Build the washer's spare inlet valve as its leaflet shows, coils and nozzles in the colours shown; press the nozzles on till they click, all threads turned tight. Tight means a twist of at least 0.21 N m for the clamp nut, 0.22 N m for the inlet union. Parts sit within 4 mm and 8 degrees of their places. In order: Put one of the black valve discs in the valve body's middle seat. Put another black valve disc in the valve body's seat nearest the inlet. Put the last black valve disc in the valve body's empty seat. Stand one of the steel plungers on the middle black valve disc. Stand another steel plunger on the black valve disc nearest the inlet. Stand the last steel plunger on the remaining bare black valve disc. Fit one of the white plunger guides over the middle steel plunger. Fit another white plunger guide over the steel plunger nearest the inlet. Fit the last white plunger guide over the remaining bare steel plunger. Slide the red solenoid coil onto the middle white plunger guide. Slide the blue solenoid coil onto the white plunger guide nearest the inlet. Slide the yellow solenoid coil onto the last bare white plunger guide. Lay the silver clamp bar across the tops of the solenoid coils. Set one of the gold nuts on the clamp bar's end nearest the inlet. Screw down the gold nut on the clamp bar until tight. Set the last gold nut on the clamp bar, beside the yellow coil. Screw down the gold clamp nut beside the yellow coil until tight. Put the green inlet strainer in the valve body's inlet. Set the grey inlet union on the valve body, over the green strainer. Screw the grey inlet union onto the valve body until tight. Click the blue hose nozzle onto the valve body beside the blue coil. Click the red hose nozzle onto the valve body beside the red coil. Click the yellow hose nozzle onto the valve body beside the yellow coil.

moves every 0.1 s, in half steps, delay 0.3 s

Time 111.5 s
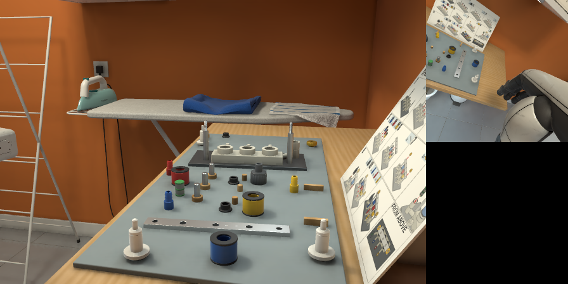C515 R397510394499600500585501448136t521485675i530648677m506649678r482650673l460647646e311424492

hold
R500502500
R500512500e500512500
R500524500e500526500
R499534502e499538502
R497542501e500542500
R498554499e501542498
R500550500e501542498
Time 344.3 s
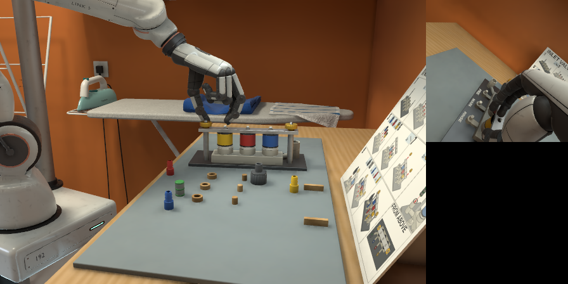C515 R502548491510599498599490487034t525540677i534596678m509595678r486557593l470555585e367468453

R510498492t497497500
R509498489t500493501
R507498485t501493502
R505500485t501494502
R502500486t499494501
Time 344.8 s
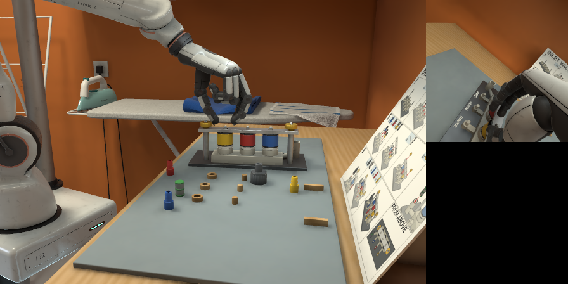C515 R506548490510599498599490488030t520545675i534596678m509595678r486557593l470555585e370468454

R500500485
R497500483t497494501
R495502482t497494501
R490502482t496493501
R487502485
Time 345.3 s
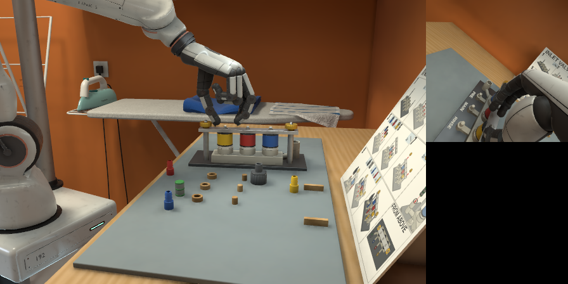C515 R507547486510599499599490488034t523540676i534596678m509595678r486557593l470555585e370468455

R486502487t496491501
R485502489
R482502492t499489502
R480502495
R481502498t502489502
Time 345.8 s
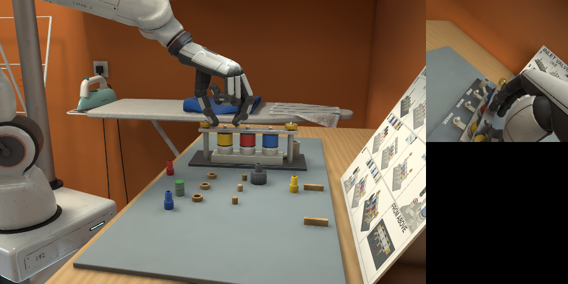C515 R506547483511599499599489488033t519541676i534596678m509595678r486557593l470555585e368468455

R482502501t504491501
R483502503t506493501
R483500508t507495501
R484500510t508498501
R486500511t509501500
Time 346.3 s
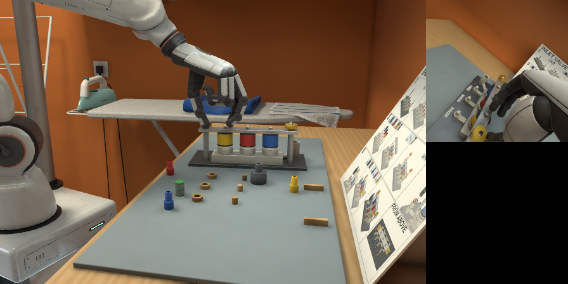C515 R501548482511599498599489488042t516533677i534596678m509595678r486557593l470555585e363469454

R490500513t509504500
R493498515t508506499
R496498518t508508499
R499498517t508510499
R493494515t508512499
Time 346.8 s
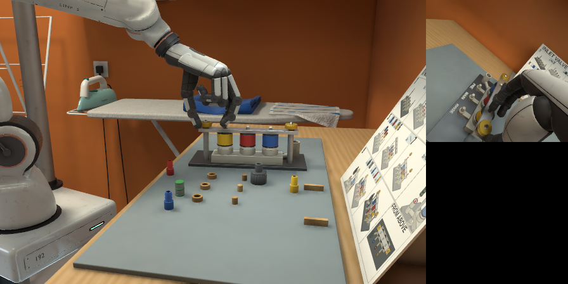C515 R498548484510599498599489488046t519529678i534596678m509595678r486557593l470555585e361470452

R484486510t506514498
R483486503t502513498
R489492499t500510498
R496498498t497502500
Rt495497501
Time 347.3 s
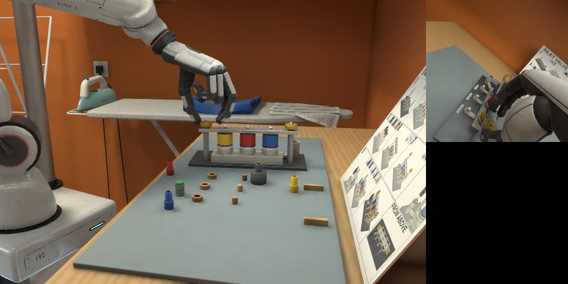C515 R496546487511599498599489488036t527538677i534596678m509595678r486557593l470555585e361470450

Rt494495501
Rt495495501
R499502497t498497500
R497514497
R495522496
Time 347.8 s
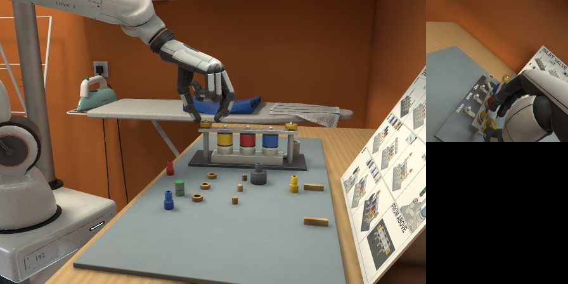C515 R495546487510599498599489488034t522540677i534596678m509595678r486557593l470555585e360471450

R497514497
hold
hold
Rt501504500i500496500m500497500
Rt501505500i500494500m500495500
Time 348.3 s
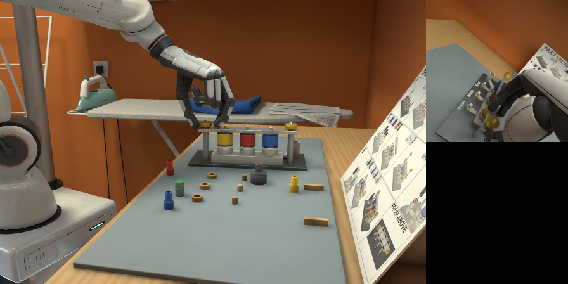C515 R495549487510599499599490488037t521538677i534596678m509595678r486557593l470555585e359471450

Ri500494500
Rt500499500i500494500m500495500
Rt500499500i500494500m500495500
Ri500494500m500495500
R499500497i499494500m500495500
Ri499498500m500495500
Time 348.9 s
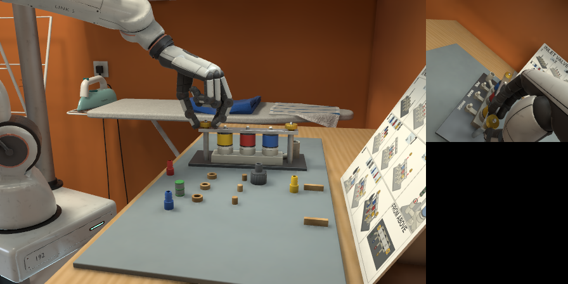C515 R495549487510599499599489488028t521540677i534588678m509589678r486557593l470555585e359471450

Rm500495500
Rt501510498i499493498m500497498l500500499
Rt502524493i498486495m499491495r500501496l500501497
R498500499t503536488i497480493m499486492r500500496l501500496
R498500499500504500500t503534489r500500496l501501496
R498500499500520500500t503534488i496480492m499485493r500500496l501501496
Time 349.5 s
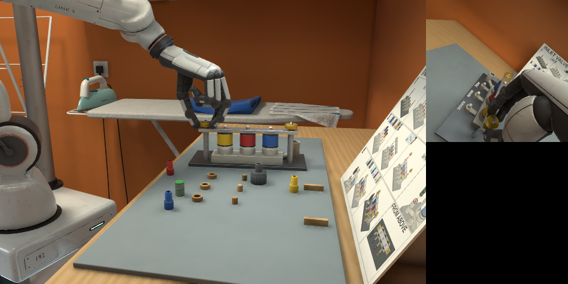C515 R495549487511599499599489488023t521540677i534584679m509583678r486557593l470555585e359471450

R499500502500536500500t503536487i495480492r500500496
R501500503500544500500t504535487m499484492r500501496l501501497
R502498501500544500500t506535487r500501496l500501497
R502500501499544502500
R502500501499546502500t510535487r500501496l500501497
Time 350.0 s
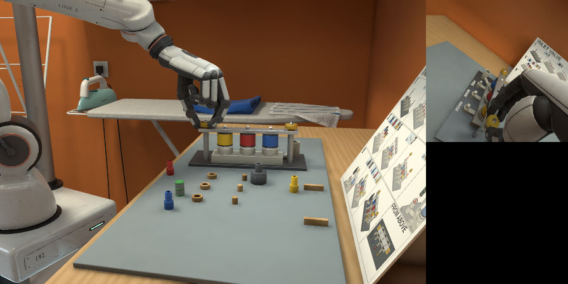C515 R495549487510599497596489474018t519543676i535583678m509583677r486557587l470557579e362470449

R502500501499546502500
R502500501499544502500t512535487m498482491r499501497l500501497
R502500501499546502500
R502500501499546502500t514535487r499502498
R502500501499546502500
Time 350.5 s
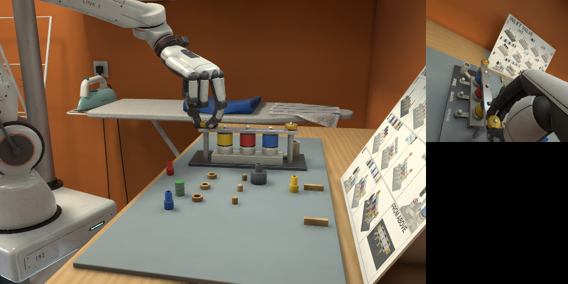C515 R495549487509599494577489437018t515543676i534581678m509584678r486559582l470558574e375467453

R503500499499542502500
R503500499500526500500
Rt517534488m500481491r500501500
hold
hold
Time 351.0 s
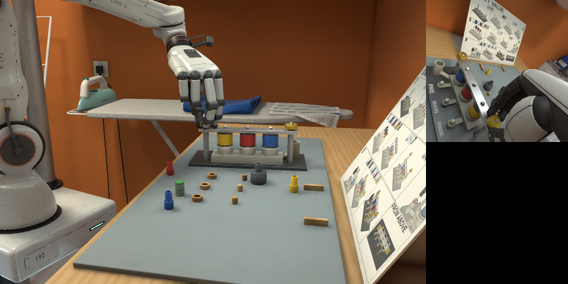C515 R495549487505599490545489412017t514544675i534581678m507584678r486560579l469559572e389466462

Rt514525493i497487495m500487494
Rt504507499i499496499m500496499
Rt500499500i500501500m500501500
Rt500499500i500502500m500501500
Rt501499500i500502500m500502500
R498500499t501498500i500502500m500502500
Rt504495500i500508500m500506499r500499502l500499502
